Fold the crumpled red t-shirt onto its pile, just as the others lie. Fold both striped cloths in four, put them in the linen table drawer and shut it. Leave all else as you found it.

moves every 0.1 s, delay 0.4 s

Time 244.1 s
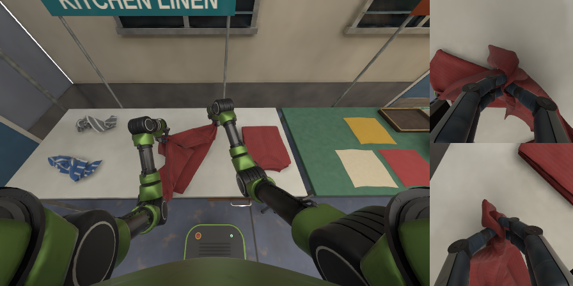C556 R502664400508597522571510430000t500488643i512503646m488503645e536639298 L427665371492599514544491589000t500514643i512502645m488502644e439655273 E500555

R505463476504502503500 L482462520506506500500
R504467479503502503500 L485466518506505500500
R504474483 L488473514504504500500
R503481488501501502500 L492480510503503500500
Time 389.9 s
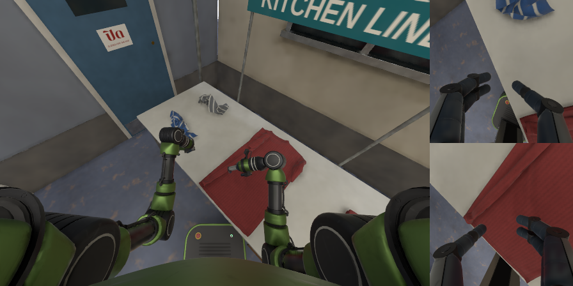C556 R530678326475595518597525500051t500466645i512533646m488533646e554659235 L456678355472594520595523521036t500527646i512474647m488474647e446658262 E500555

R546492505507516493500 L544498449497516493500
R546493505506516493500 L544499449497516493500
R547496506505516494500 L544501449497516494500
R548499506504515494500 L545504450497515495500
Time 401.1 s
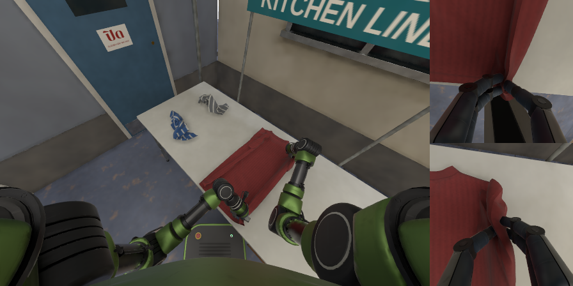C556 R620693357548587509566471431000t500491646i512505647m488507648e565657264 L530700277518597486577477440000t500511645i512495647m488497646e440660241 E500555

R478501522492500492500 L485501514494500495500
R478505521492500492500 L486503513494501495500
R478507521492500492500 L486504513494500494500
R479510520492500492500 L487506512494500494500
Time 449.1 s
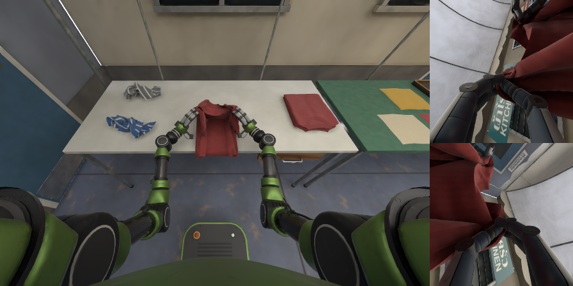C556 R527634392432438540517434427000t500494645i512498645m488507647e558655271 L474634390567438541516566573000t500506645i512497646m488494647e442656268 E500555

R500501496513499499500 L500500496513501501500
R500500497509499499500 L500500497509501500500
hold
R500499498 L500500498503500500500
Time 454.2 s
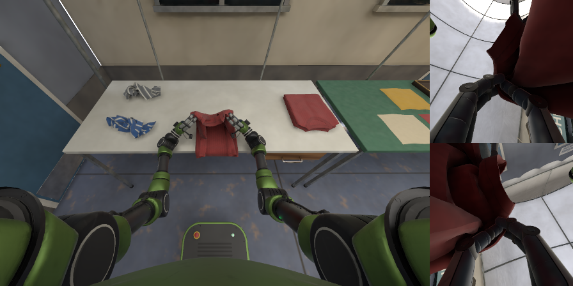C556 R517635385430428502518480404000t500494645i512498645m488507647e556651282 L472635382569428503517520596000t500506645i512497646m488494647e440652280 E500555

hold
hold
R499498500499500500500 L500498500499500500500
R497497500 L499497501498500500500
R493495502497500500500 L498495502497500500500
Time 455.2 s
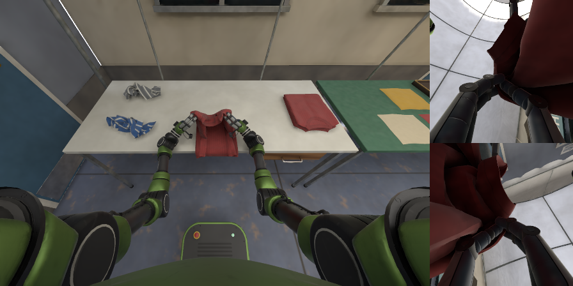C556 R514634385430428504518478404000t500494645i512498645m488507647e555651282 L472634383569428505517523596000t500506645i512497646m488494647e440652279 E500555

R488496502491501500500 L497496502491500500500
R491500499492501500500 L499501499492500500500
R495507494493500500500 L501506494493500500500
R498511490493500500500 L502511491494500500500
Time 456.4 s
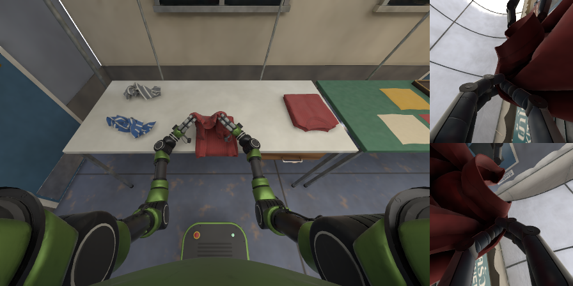C556 R508637384430432522518454413000t500494645i512498645m488507647e553655272 L471637382569431522517546587000t500506645i512497646m488494647e440656270 E500555

R506515488490500500500 L502515488490500500500
R505514489491500500500 L502513489491500500500
R504510491493500500500 L502511492493500500500
R502507493 L501508494
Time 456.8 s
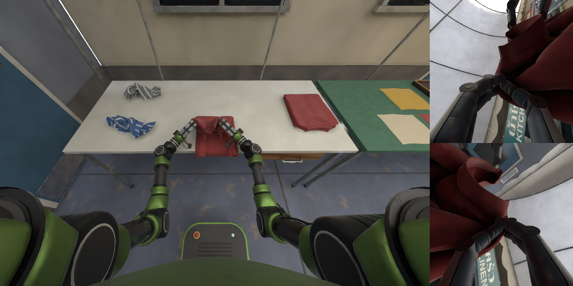C556 R509643381430434529518446418000t500494645i512498645m488507647e554657265 L472643378569434529517555582000t500506645i512497646m488494647e441657263 E500555

R501503496 L501504496497500500500
R501502498499500500500
hold
hold
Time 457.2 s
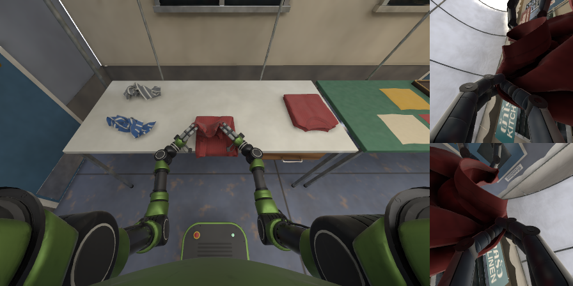C556 R511647378430437535518438424000t500494645i512498645m488507647e554658260 L472647376569437536517562577000t500506645i512497646m488494647e442658258 E500555

hold
R500499499
hold
hold
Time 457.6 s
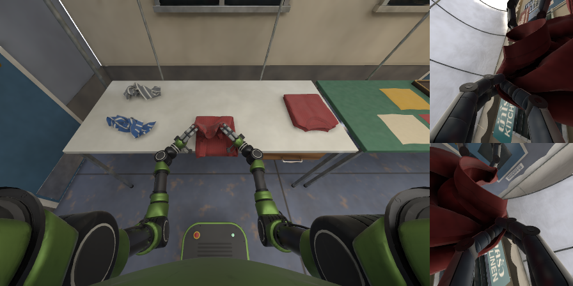C556 R511648377430438536518437424000t500494645i512498645m488507647e554658258 L472648375569438537517564575000t500506645i512498646m488494647e442659257 E500555

hold
R501500498 L500500498
R503501498499500500500 L500501498
R506503496498500500500 L499503496498500500500
R509504495497500500500 L499505495497500500500
R512506494496500500500 L499506494496500500500
R514507493496500500500 L499508493496500500500
R515508493495500500500 L498508493495500500500
R516508493495500500500 L498509493495500500500
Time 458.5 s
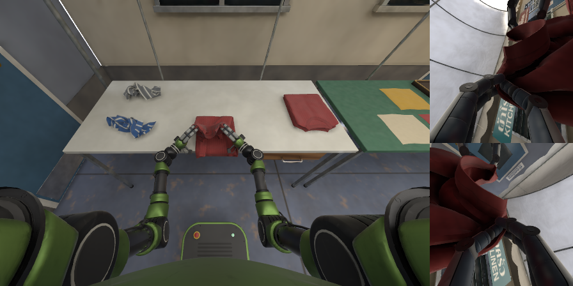C556 R512649377430438537518436425000t500494645i512498645m488507647e554658258 L472649375569438537517564575000t500506645i512498646m488494647e442659256 E500555

R516509493495500500500 L498508493495500500500
R516509492495500500500 L499509492495500500500
R516509492494500500500 L499509492494500500500
R515509491493500500500 L499510491493500500500
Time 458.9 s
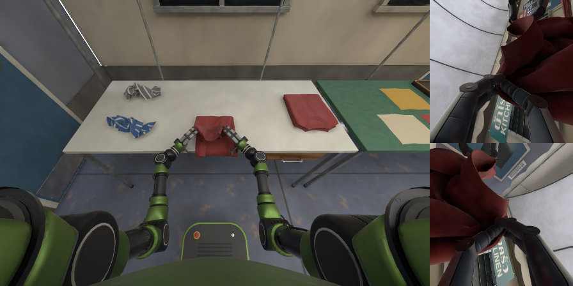C556 R516651375430440540517432429000t500494645i512498645m488507647e555659255 L472651373569440540517568572000t500506645i512498646m488494647e442659254 E500555

R514510491492500500500 L498510491492500500500
R513511491490500500500 L499511490490500500500
R512511490489500500500 L499511490489500500500
R512511489488500500500 L499512489488500500500
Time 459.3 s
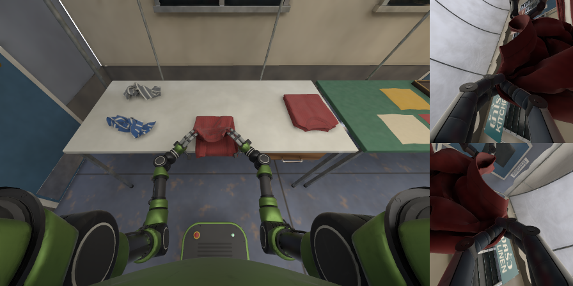C556 R521655373430443543518428433000t500494645i512498645m488507647e555659252 L471655371569443544517572567000t500506645i512498646m488494647e443659251 E500555

R511512489488500500500 L499512489487500500500
R511512489487500500500 L499512489487500500500
R510512490488500500500 L499511490488500500500i500522486
R509510491489500500500 L499510491489500500500
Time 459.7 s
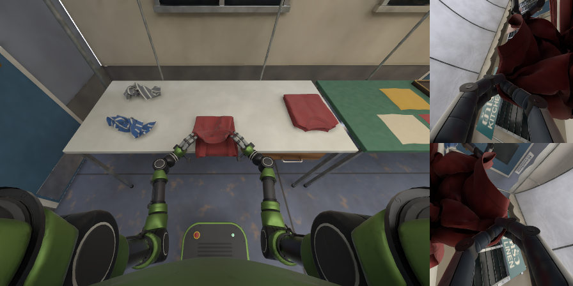C556 R525658370430448549517421441000t500494645i512498645m488507647e555659249 L471658368569448550517579559000t500506645i512498646m488494647e443660247 E500555

R507507493492500500500 L500507493492500500500
R505505494494500500500 L500505494494500500500
hold
L500501498
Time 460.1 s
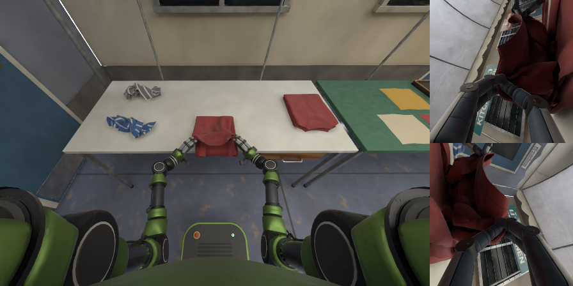C556 R529662368430455556518414452000t500494645i512498645m488507647e555660244 L471662365569455556517586548000t500506645i512499645m488494647e444660242 E500555

hold
hold
hold
hold
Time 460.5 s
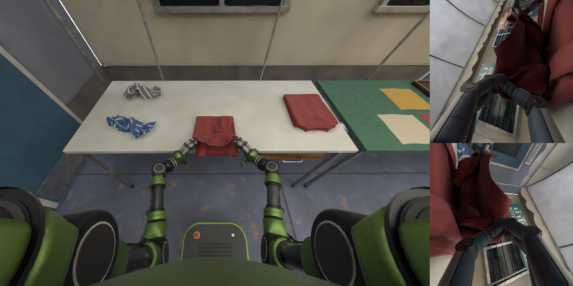C556 R530664366430459559518411458000t500494645i512498645m488507647e554660242 L471664364569459559517589542000t500506645i512499645m488494647e445660239 E500555

hold
L500499499
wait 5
R500500499 L500500498
R500501498 L500501497
R500503496501500500500 L500503496
R500505494 L500505494501500500500
R500507492 L500507492
R500509491502500500500 L500509491502500500500
R500510490 L500509490502500500500
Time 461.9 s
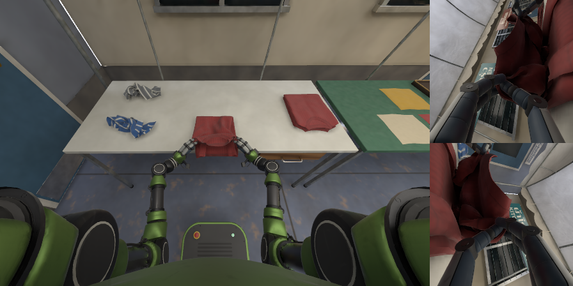C556 R530665366430459559518411458000t500494645i512498645m488507647e554660242 L471665364569459559517589542000t500506645i512499645m488494647e445660239 E500555

R500510490502500500500 L500510490502500500500
R500510490502500500500 L500510491502500500500
R500510491 L500511491
R500511491 L500511492
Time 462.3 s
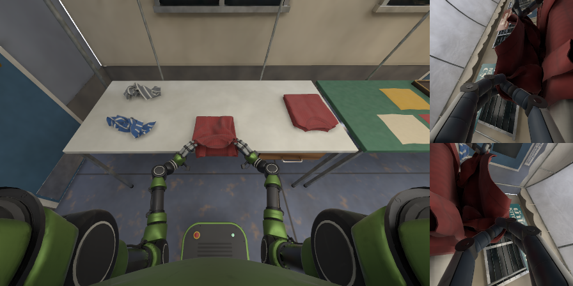C556 R530667364430458558518411457000t500494645i512498645m488507647e554660241 L471667361569458559517589543000t500506645i512499645m488494647e445659238 E500555

R500511492501500500500 L500511492501500500500
R500512492501500500500 L500511492501500500500
R500511493 L500512492
R500510493501500500500 L500511493501500500500
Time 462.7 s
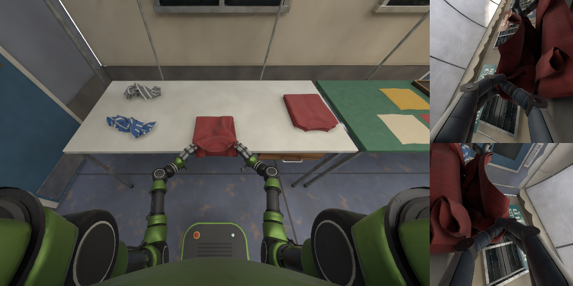C556 R530670361430457557518412455000t500494645i512498645m488507647e553660239 L471670359569457558517588545000t500506645i512499645m488494647e445659236 E500555

R500509494 L500510494501500500500
R500508495 L500507495
R500505496 L500504496
R500503497
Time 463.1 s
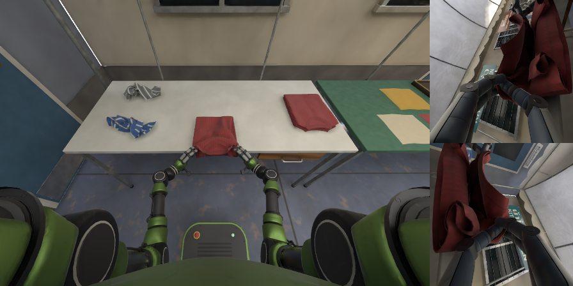C556 R530674359430456557518413455000t500494645i512498645m488507647e553659238 L471674357569457558517587545000t500506645i512499645m488494647e446659235 E500555

L500501498
hold
hold
hold
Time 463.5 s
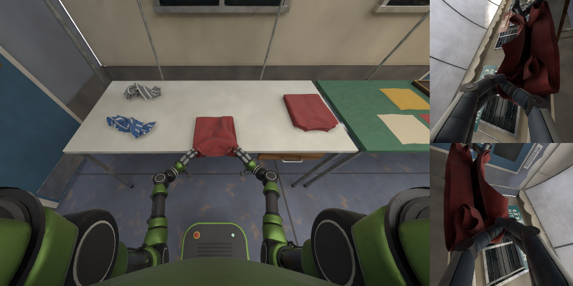C556 R530676358430456557518413454000t500494645i512498645m488507647e553659238 L471677355569456557517587546000t500506645i512499645m488494647e446659235 E500555

hold
Rt500514493i500492496m500486494 Lt500471480i500520487m500525485
Rt500499499i500508501m500501499 Lt500488492i500503496m500508495
Rt500474502i500533503m500526501 Lt500522501i500479502m500477501
Rt500460502i500547502m500540500 Lt500541502i500455502m500458500
Rt500464501m500534500 Lt500542503i500456502m500457500
Rt500473498i500526498m500523498 Lt500529499i500468499m500473498
Rt500475497 Lt500514498i500486498
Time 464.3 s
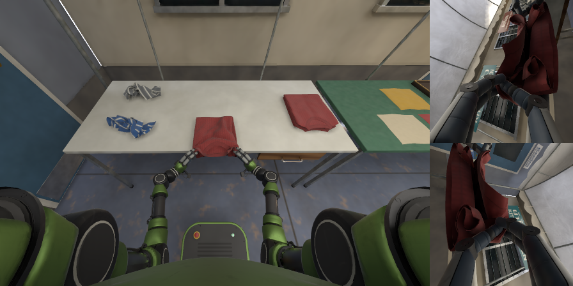C556 R530677357430456557518413454000t500494645i512500646m488508648e553659238 L471677355569456557517587546000t500506645i512498645m488493647e446659235 E500555

Rt500474497 Lt500512498m500497500
Rt500474496 Lt500512498
R501504503500500499500t500473496 Lt500512498
Rt500472496 Lt500512499
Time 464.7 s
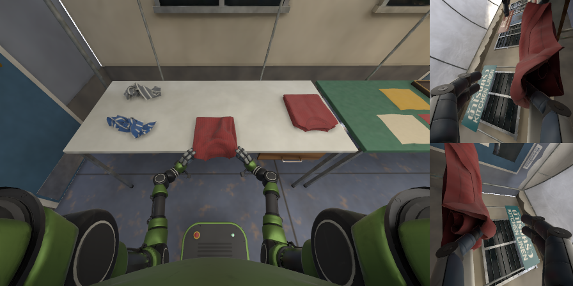C555 R530676358430456557518413454064t500464647i512544648m488545648e553659238 L471677355569456557517587546073t500543647i512455648m488452647e446659236 E500555

Rt500471495 Lt500513499
Rt500470495 Lt500513499
Rt500469494 Lt500514499
Rt500468494
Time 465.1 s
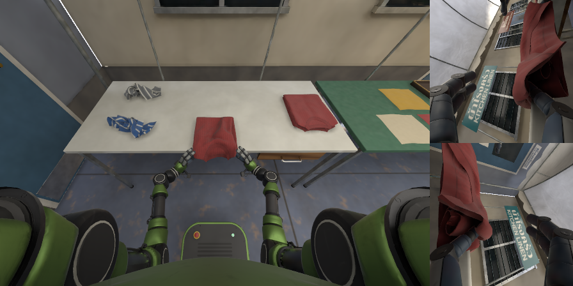C555 R530675358430455556518413454075t500458645i512550647m488551647e553660239 L471676356569456557518587546081t500547645i512449646m488449647e446659236 E500555

Rt500467494 Lt500514498
Rt500466493 Lt500514498
Rt500465493 Lt500515498
R500509505t500465492
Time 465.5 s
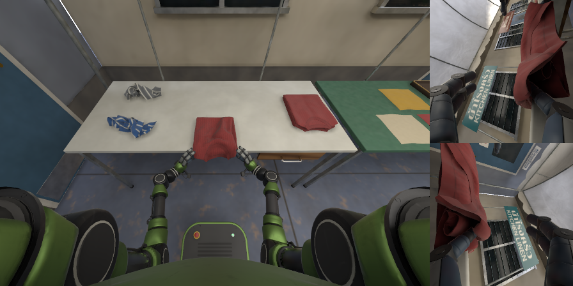C555 R530675358430455556518413453078t500455645i512550647m488551647e553660239 L471676356569455557518587546083t500549645i512449646m488449647e446659236 E500555

Rt500464492 Lt500516498
hold
Rt500464491 Lt500516498
Rt500464491 Lt500516498
Rt500464491 L500504505t500517497
L500503505
R500509505 L500503504
L500503504t500517497
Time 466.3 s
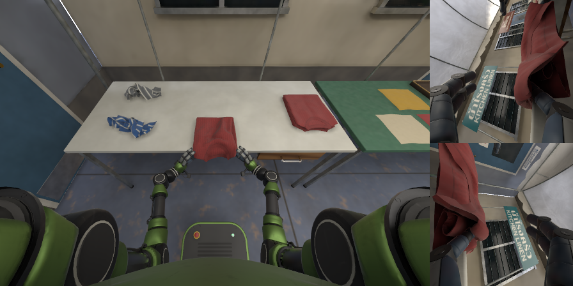C555 R530674358430455556518414453081t500452646i512550647m488551647e553660240 L471676356569455557518587546084t500550646i512449646m488449647e446659237 E500555

R501509504 L499503503t500517497
R502510503 L498504503
R504511502 L496505501
R506513500 L494507499
R509515498 L492508497
R512516496499501499500 L490509496t500513498
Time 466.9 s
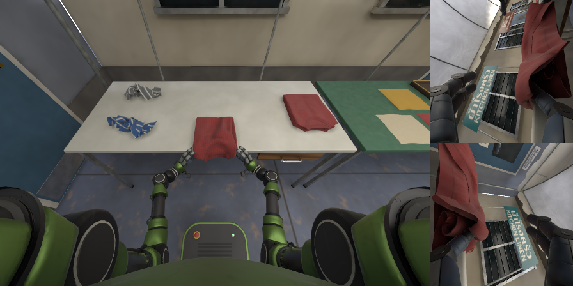C555 R530674358430455556518413453082t500451646i512550647m488551647e553660239 L471675356569455557518587546085t500552645i512449646m488449647e446659237 E500555

R514517495 L489509495t500508499
R515516494 L488509493t500501500
R515511496499502498500t500474492 L489508492499500501500t500496501
R513507496499502498500t500488496 L488507491498500501500t500493501
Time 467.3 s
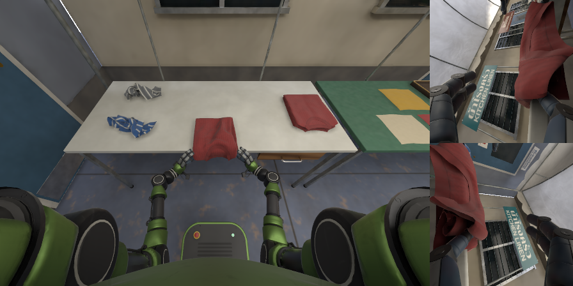C555 R532675356430454555519414453083t500450646i512550647m488551647e553660239 L469677354569456557518587546095t500561644i512449646m488449647e447659235 E500555

R511505492496502497500t500501500 L489506491495499502500t500489501
R510504489492502496500t500517506 L490504490491499504500t500490501
R509502487488502494500t500525507 L492502489487498506500t500493501
R508501487484502493500t500522505 L493501490484498507500t500496501
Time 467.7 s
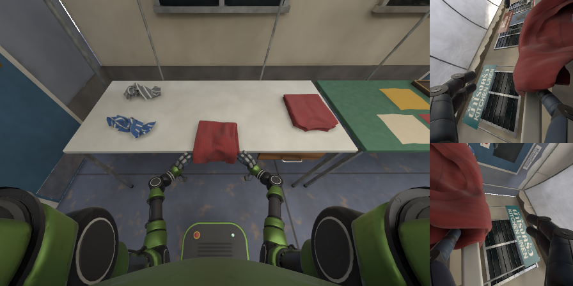C555 R536679352430457557518412455113t500420639i512550647m488551647e552659236 L465679350569457557517587546097t500564644i512449646m488449647e447659233 E500555

R507501488482502492500t500514502 L493501491482498507500
R507501488482502492500 L493501492482498507500
R507500489483503492500 L493501492483497507500
R507500490485502493500 L494500493485497507500
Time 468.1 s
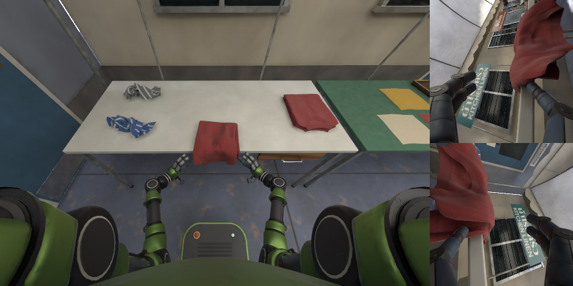C555 R539681349429465561513408463095t500438644i512550647m488551647e550659233 L462681348570466562512592537087t500553645i512449646m488449647e449659230 E500555

R505500492488502495500 L496500494488498505500
R504500495492501497500 L497500496491499504500
R502500497495501498500
hold
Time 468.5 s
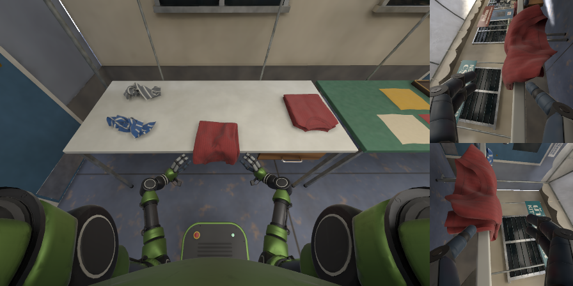C555 R541682346429484568504402482086t500448645i512550647m488551647e547658228 L460682345571484569504598518085t500552646i512449646m488449647e451658226 E500555

hold
hold
hold
hold
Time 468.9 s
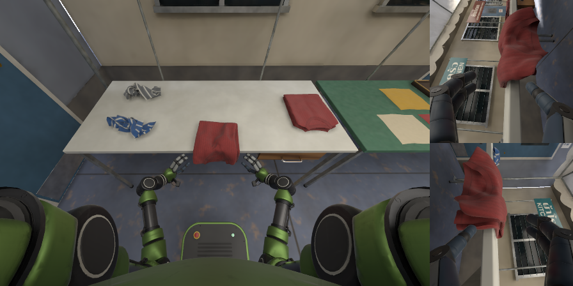C555 R542682345429493570500400491086t500448645i512550647m488551647e546658226 L459682344570494571500600509085t500552646i512449646m488449647e452657224 E500555

L500500499
R500500500
R499500500
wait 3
R500501500502499500500t500495500i500505500m500505500 L500500500502501500500t500505500i500495500m500495500
R500503501504498499500t500491500i500510500m500510500 L500502501503502501500t500510500i500490500m500490500
R501507502507496498500 L500505502507504502500
R501510503510494497500t500495500 L500507504510506503500
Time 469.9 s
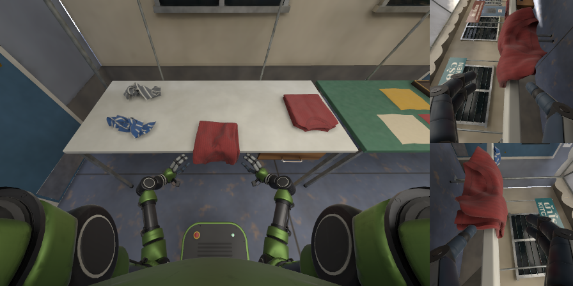C555 R542682345429494570500400491086t500448645i512550647m488551647e546658226 L459682344570494571500600509085t500552646i512449646m488449647e452657224 E500555

R501513504513492497500 L500510505513507503500
R500515505515491496500 L500511507515509504500
R500516506517490495500 L500512507517510505500
R500517506518490495500 L500513508518510505500
